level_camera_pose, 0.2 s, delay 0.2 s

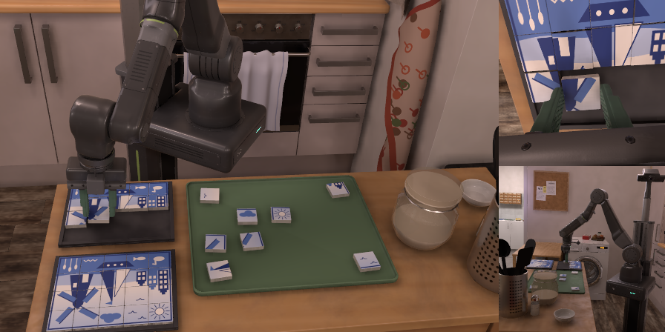R -266 786 868, -6 100 -1, 99 7 13, 41. Base. Camera 825, 3 60 80, 100 -6 0
R433697467494600499599507513041 B500500500

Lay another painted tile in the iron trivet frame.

R432699468490599499598510514036
